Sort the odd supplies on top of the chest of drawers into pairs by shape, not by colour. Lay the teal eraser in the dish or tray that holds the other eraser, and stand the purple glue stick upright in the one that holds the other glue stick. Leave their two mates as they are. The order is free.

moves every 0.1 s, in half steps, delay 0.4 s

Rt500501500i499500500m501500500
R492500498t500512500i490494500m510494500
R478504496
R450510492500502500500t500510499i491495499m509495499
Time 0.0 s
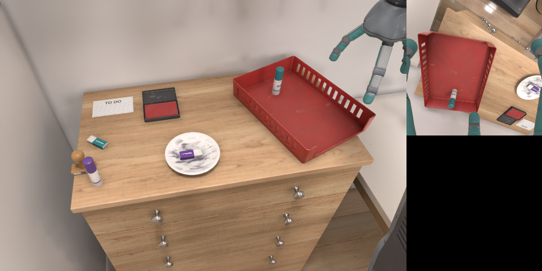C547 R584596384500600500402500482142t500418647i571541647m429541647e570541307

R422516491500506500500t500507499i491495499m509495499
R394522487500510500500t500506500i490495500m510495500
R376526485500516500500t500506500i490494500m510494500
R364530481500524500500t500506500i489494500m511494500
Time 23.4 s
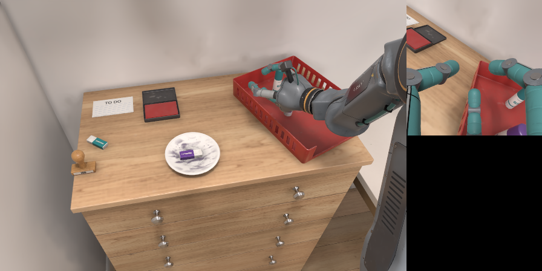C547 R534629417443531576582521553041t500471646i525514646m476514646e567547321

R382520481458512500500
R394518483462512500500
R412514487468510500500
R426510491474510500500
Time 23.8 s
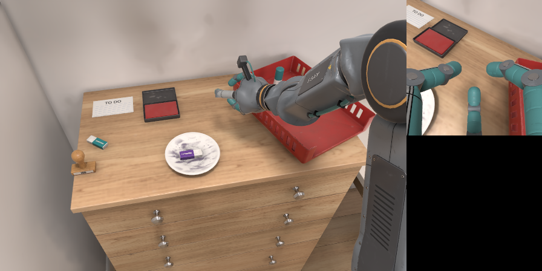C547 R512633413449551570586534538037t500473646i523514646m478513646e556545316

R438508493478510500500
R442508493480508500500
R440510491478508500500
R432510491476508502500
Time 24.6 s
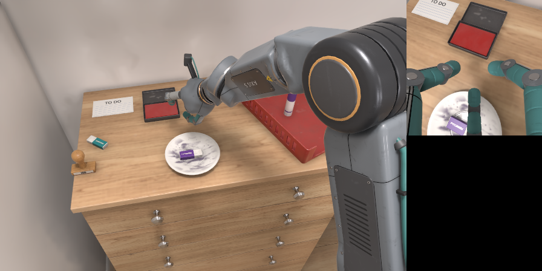C547 R483639409455572554589543516040t500472647i524514646m476514646e542549318

R372524483454516498500
R366524481454516500500
R364526479456516500500
R364526479460514500500
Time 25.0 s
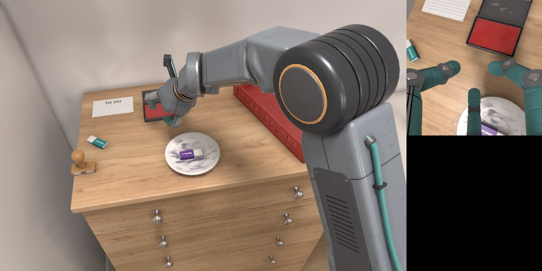C547 R470641407457579543589545505040t500472647i524514646m476514646e534553322

R370530479468510500500
R380532481476508502500
R402536483
R424538487492502502500
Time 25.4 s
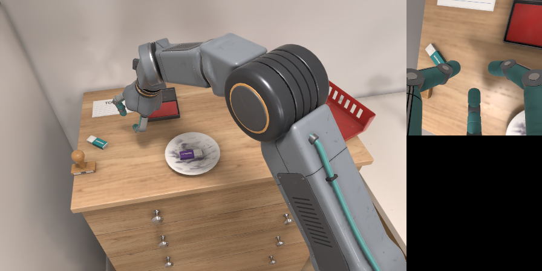C547 R449646404461588526589544486040t500472647i524514646m476514646e521565330

R450534492
R470528496498500502500
R488518498
hold
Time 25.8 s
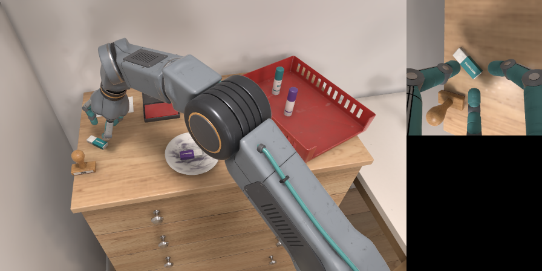C547 R429651401462591514588540475040t500472647i524514646m476514647e507582336

hold
hold
hold
R498506500
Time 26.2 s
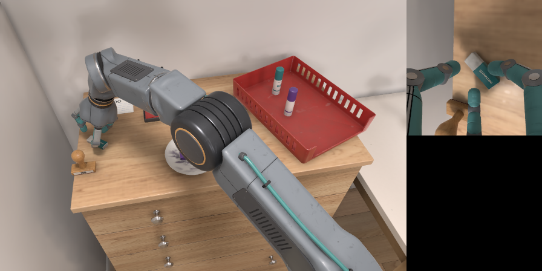C547 R422657400462592512588540474040t500472647i524514646m476514647e502589337

R494518500498500500500
R494526500
R496526500t500501500
R498522500t500504499i496497499m505497499
R498516500t500503500i498498500m502499500
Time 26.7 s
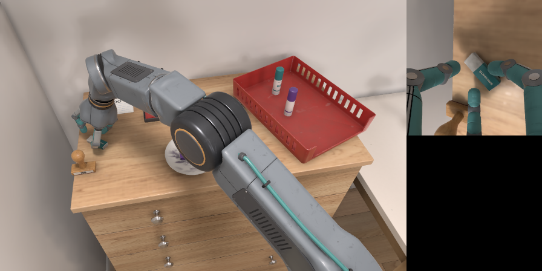C547 R422657400461591512587541474040t500472647i524514646m476514647e502590337

R500510500t500503499i497497499m504498499
Rt500499500i501500500m499500500
Rt500500501i500501501
Rt500504501i497499501m503498501
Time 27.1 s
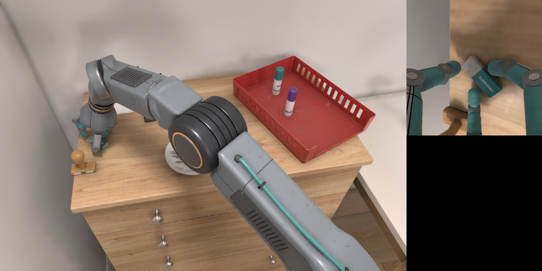C547 R421662400461592511588540473038t500473646i524514646m477513646e501593338

Rt500501500i500501501m501500501
Rt500505498i494497498m507497498
Rt500507497i491496497m509496497
Rm508496497
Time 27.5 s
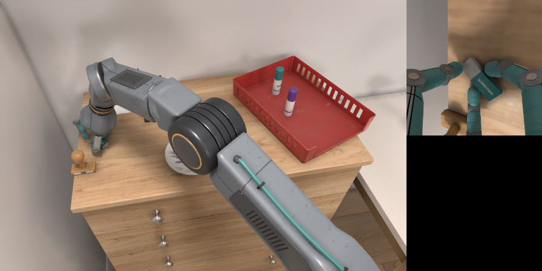C547 R421663400461591511587540473033t500474646i521512645m479512646e501593339

hold
Rt500501500
Ri494499498
hold
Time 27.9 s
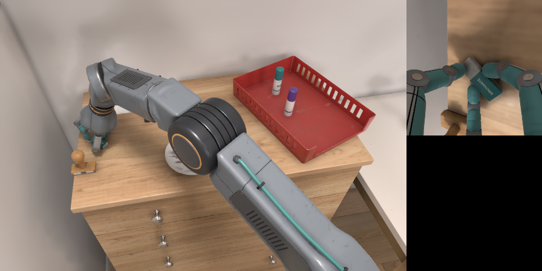C547 R421663400461592511588540473024t500480645i518509645m483509645e501594339

hold
hold
hold
hold
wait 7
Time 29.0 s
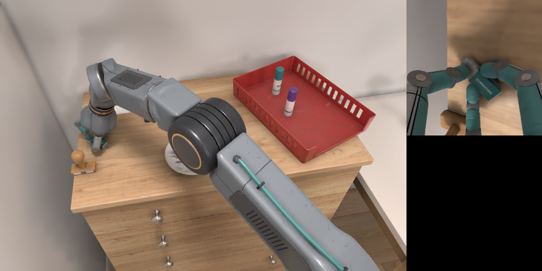C547 R421663400461592511587540473020t500483644i517508645m483508645e501594339

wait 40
R506484498
R514470498
R536456496502496500500
R562450495504492500500
R594454495506480500500
R618462495508470500500
R632474493510462498500
R638482493512458498500
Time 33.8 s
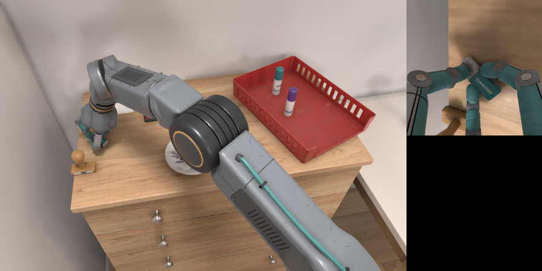C547 R422660400461591511588540474020t500483644i517508645m483508645e502591338

R640488493512456498500
R640490493512454498500
R642490495512454496500
R640490495512456496500
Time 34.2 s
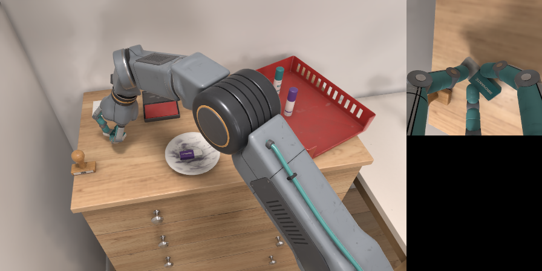C547 R438654400460591510590541487020t500483644i517508645m483508645e513576336

R632494495512460498500
R620496493510464498500
R604502495506474498500
R584506495504482498500
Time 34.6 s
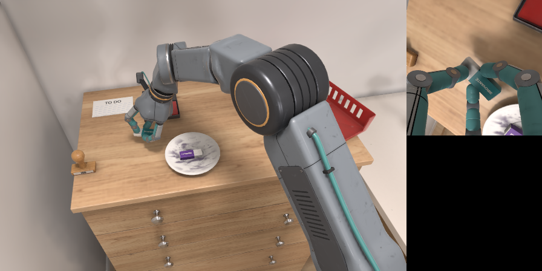C547 R460653398459591506591540513020t500483644i517508645m483508645e526565334

R560512497
R538514498
R520512498
hold
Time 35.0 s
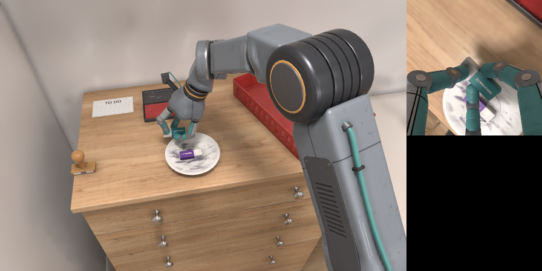C547 R480652397459591503587538533020t500484644i517508645m483508645e537559332

hold
hold
hold
hold
